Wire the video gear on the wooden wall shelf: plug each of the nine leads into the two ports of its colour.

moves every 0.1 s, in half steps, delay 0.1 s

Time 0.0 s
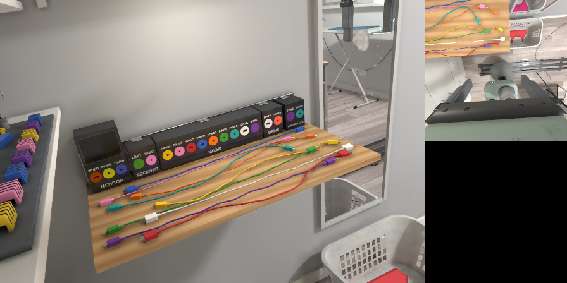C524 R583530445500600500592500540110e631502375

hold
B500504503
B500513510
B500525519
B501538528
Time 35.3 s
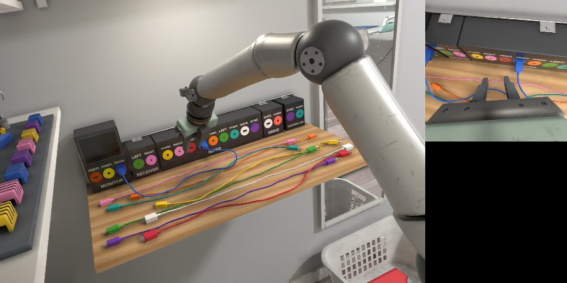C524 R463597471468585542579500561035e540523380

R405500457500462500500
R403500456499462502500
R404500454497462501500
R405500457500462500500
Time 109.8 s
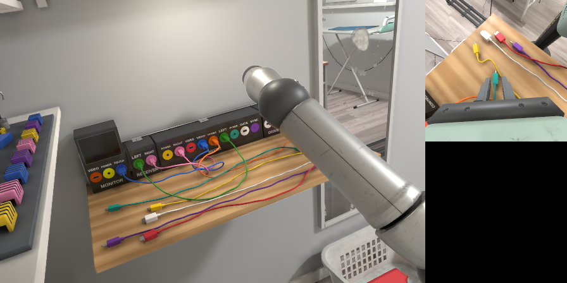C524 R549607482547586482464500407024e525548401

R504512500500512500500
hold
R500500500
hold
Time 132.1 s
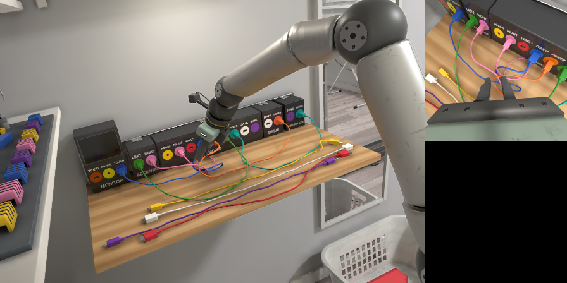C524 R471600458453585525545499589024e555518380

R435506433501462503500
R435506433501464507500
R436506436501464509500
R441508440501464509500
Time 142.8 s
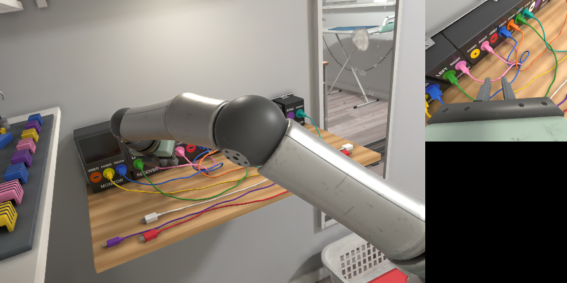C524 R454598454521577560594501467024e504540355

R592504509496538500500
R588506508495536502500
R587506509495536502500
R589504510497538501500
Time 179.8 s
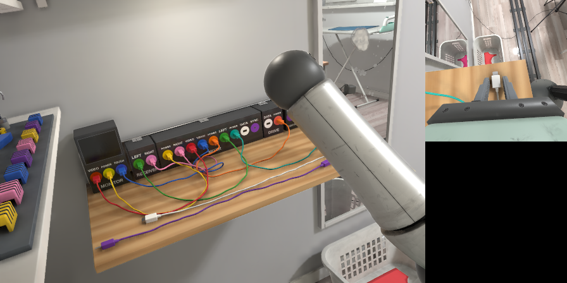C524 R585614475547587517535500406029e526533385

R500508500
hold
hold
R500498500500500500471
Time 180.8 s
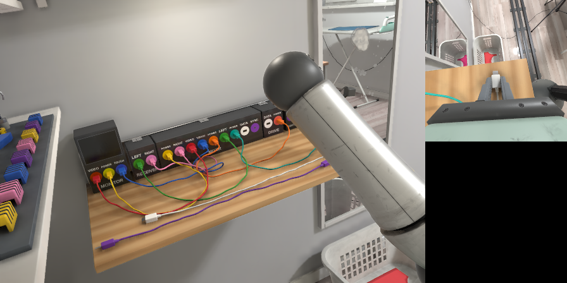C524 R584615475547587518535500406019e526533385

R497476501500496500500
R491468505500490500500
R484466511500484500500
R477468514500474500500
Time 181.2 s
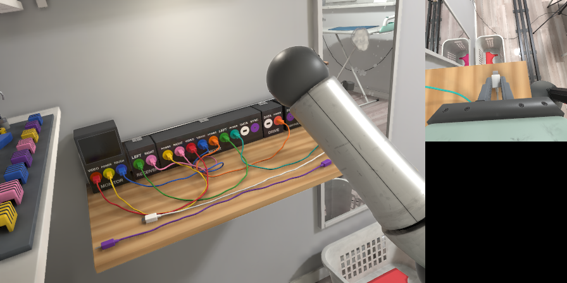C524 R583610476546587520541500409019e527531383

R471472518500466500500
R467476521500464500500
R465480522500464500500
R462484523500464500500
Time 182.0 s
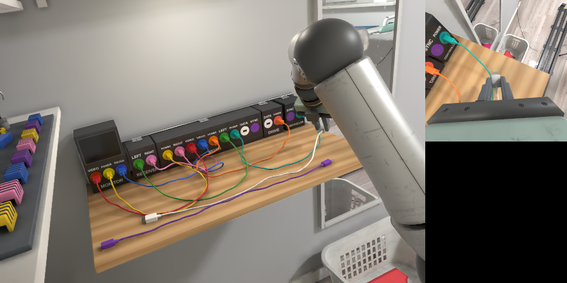C524 R568601485529586541582500442019e538522376

R457494525499464502500
R457494523499464502500
R457494523500464500500
R456492522502462501500
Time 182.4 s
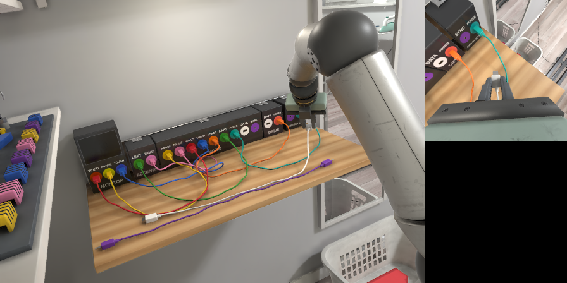C524 R558600490516587547594500467019e543520377

R457494523502462501500
R459494524500464500500
R457496523500464500500
R461500520500462500500
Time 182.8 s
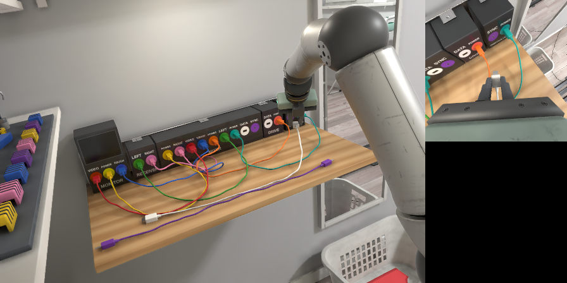C524 R549599496503587550600500495019e548519380

R465504515499462502500
R469512511499464502500
R475518509502464501500
R477518512502468501500
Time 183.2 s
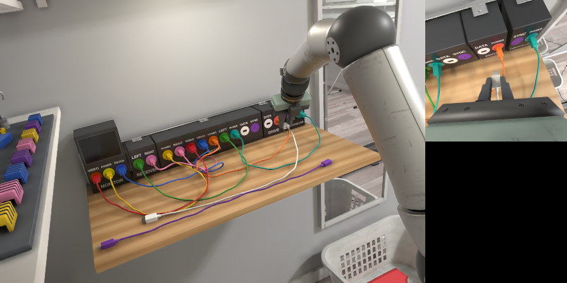C524 R541600499488587549597500523019e553520384

R480516515500474500500
R484512517500484500500
R489506515500494500500
R494500508500498500500
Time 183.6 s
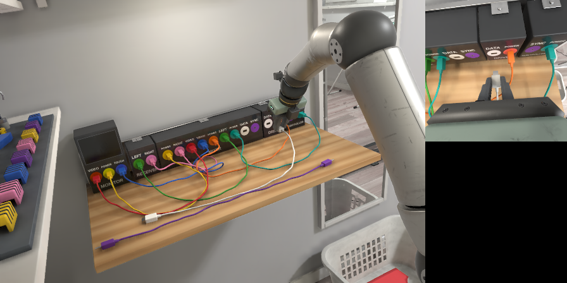C524 R537603502480586546592500539019e556522389

R498500504
hold
hold
hold
R497500507
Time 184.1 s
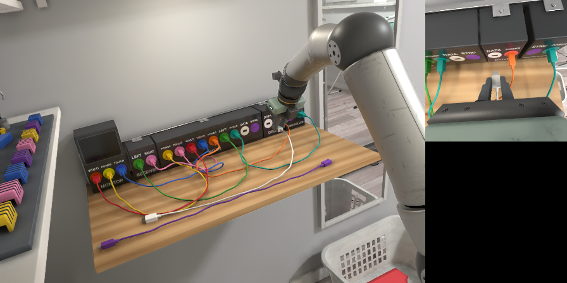C524 R537603503480586546592500539019e556523391

R493500517
R491500527
R491500531
R488500532
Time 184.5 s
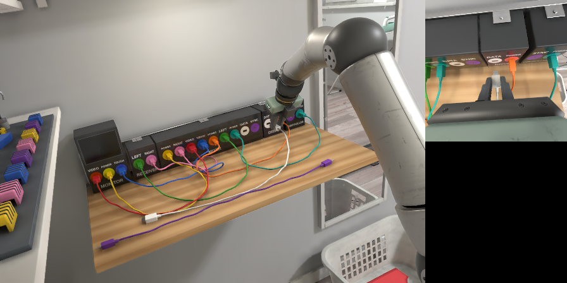C524 R535603507480586546592500539019e555525393

R488500528
R491500522502500501500
R493500517
R494500513
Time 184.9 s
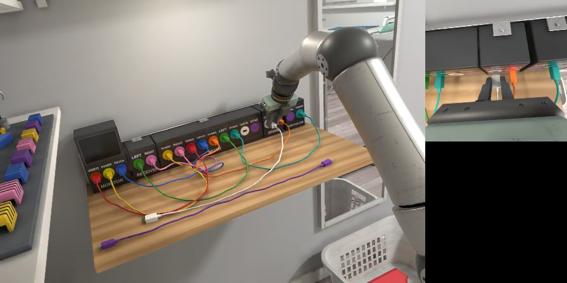C524 R533603513480586546592500539019e553529398

R494500513
R495500511
hold
hold
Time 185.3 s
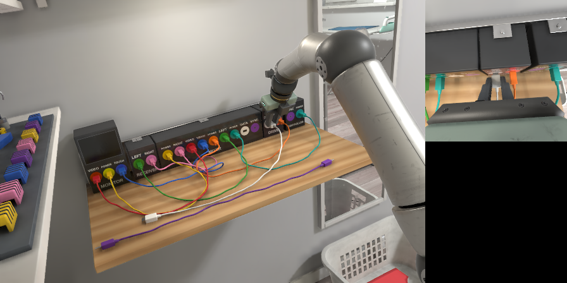C524 R533603513480587545592500539019e553530400

R494500515
R492500518
R491500520
R492500518
R493500521
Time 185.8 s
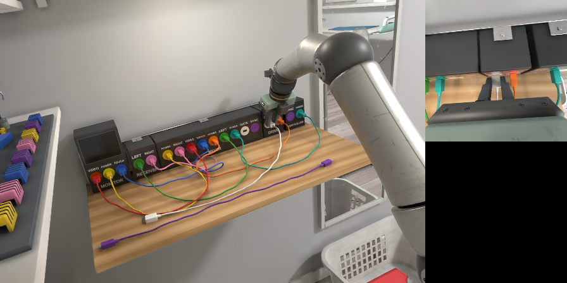C524 R532603514480587545592501539019e553531401

hold
hold
R495500511
R496500505508500501510
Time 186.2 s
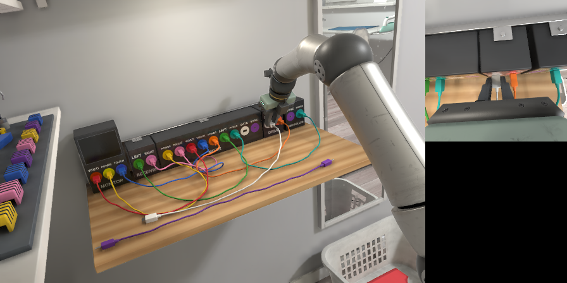C524 R532603514480588544592501539019e552532401

R497500503
R497500503504500502500
hold
R501498498
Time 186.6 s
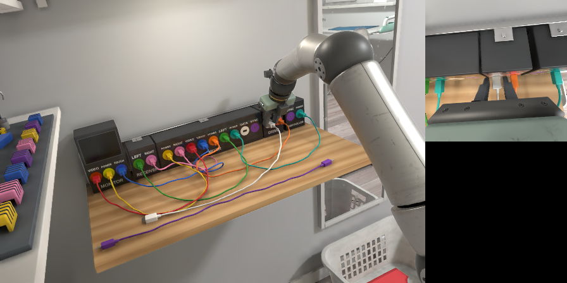C524 R532603515480586547592500539029e553531400

R503494493
R506488485
R511482479500504500500
R515480471500510500500
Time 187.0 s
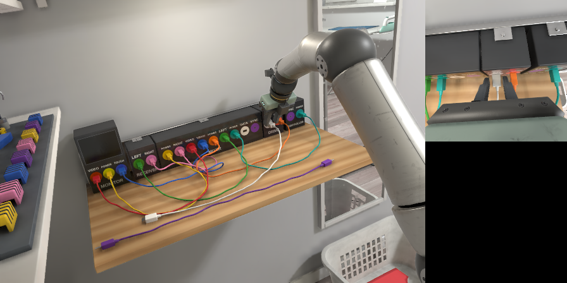C524 R532602513480586547592500539029e553529398

R518480462500518500500
R523486456500526500495e482472451
R523492451498532499500
R524498449498534499500
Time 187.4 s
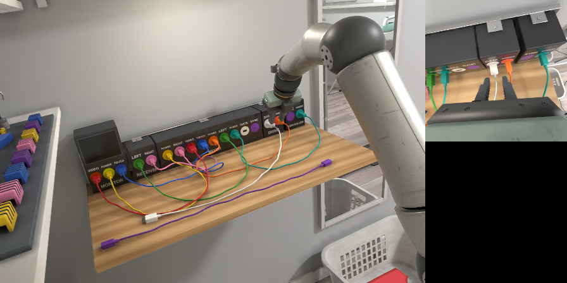C524 R537598505486586550596500527024e552523389

R528502449500534500500
R529506447500536500500
R528508445498536499500
R528506445498534499500
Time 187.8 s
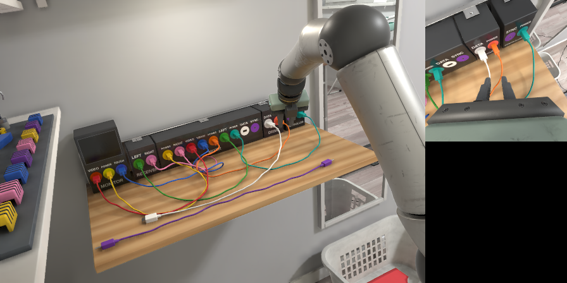C524 R543598494499586551600501501024e548518378

R528506445498536499500
R527508446498536499500
R527508446500534500500
R528506445500536500500
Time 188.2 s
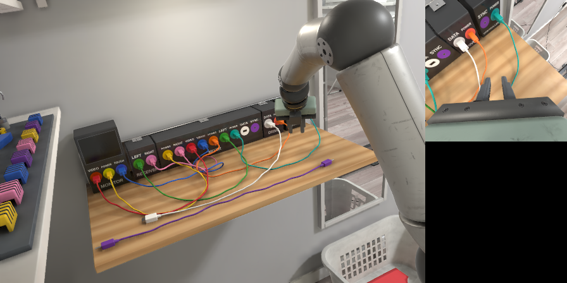C524 R549600481513586549597500474024e545516369

R528506445498536499500
R527508446498536499500
R527508446500536500500
R524510449500536500500
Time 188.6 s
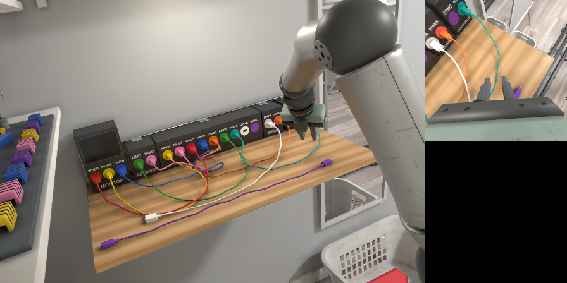C524 R555601469525586543586501449024e541515360

R520516459498534499500
R516520468498534499500
R514524473498536499500
R512524477500534500500
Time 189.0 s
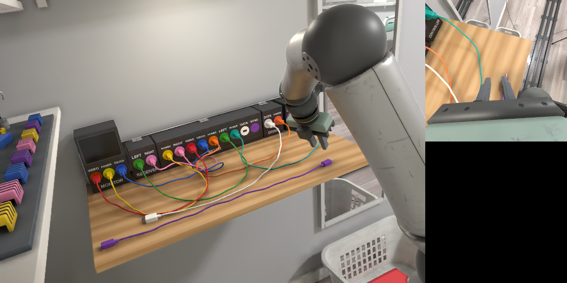C524 R560605460536587535570500428024e535517356

R510520482500526500500
R506516485500520500500
hold
hold
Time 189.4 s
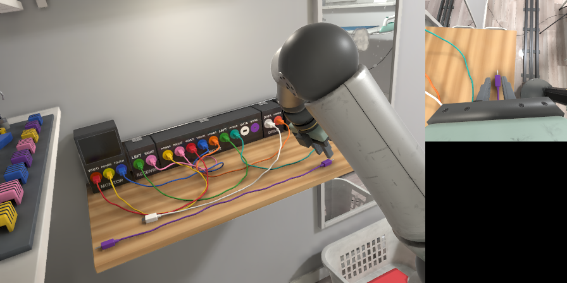C524 R562609456542587527553501415024e528521358

hold
hold
hold
R501508498500502500500
R503514499
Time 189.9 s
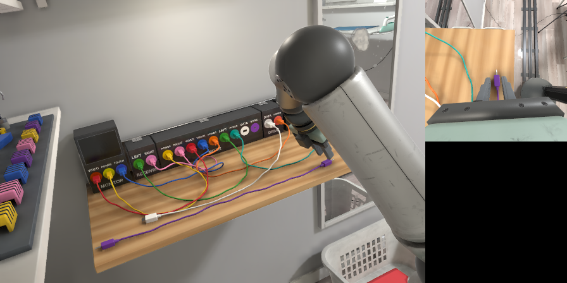C524 R562609455543587526552500415024e527521358

R504518502498502499500
R504520502
R500518500500502500500
R501514498
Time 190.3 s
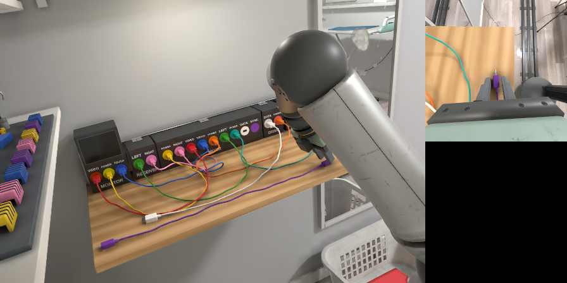C524 R562613456543587525551500414024e526523360

R500508500
hold
hold
R500500500500500500476
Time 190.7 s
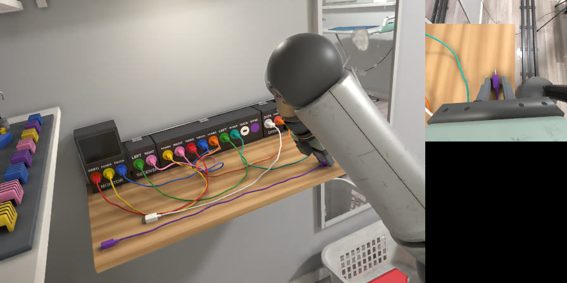C524 R562615455543587525550500413024e525524361

hold
hold
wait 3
R499488502500498500500
R498476504
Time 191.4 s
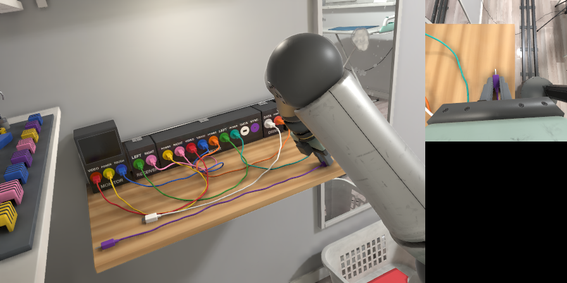C524 R562615455543587525550500413014e525524361

R500468511500492500500
R500464520500482500500
R500464530500474500500
R498468540502468501500
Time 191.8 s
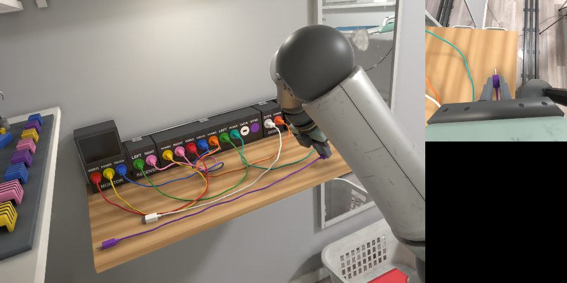C524 R562608458541587528556500417014e529521359

R495474546500464500500
R496478549500464500500
R495486552500464500500
R496490555502462501500
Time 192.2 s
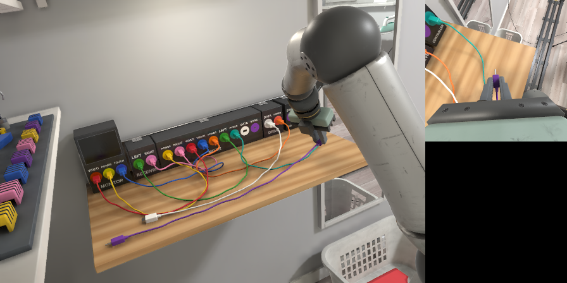C524 R562602467533587537576500435014e538517362

R496492555502462501500
R496494555500464500500
R496494555500464500500
R496494555500464500500
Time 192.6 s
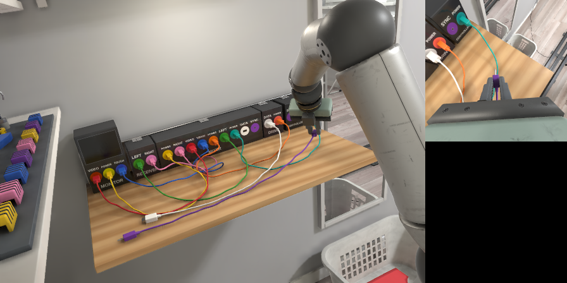C524 R561601480521587545591500458014e545516369

R496494555502464501500
R494494554502462501500
R494494554500462500500
R496494555500464500500
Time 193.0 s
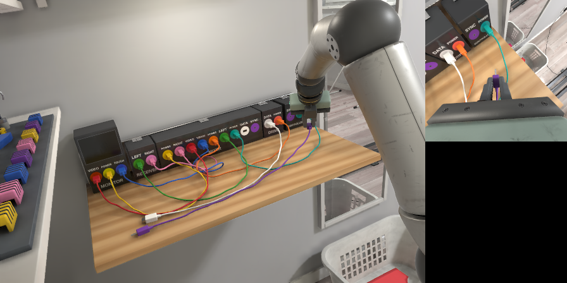C524 R559599492507586550599500485014e552517378

R496498550500464500500
R498502545499462502500
R501510538500462500500
R504518530502464501500
